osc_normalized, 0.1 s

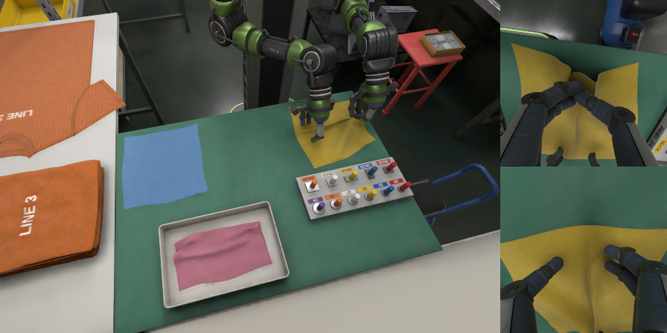R 434 -22 26, -1 0 -100, -100 -2 1, 55, tips 0 -36 145, 12 36 147, -12 36 147. L 429 146 41, -1 0 -100, 100 4 -1, 0, tips 0 -4 141, 12 -9 145, -12 -17 144. Base. Camera 865 -331 707, -45 11 -89, 23 97 0

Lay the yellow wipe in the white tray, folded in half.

[-0.002, 0.004, -0.010, 0.000, 0.000, 0.000, 0.08, 0.000, 0.000, 0.000, 0.000, 0.000, 0.000, 0.000, 0.000, 0.000, 0.000, 0.000, 0.000, 0.000, 0.000, 0.000, 1.00, 0.000, 0.000, 0.000, 0.000, 0.000, 0.000, 0.000, 0.000, 0.000, 0.000, 0.000, 0.000]
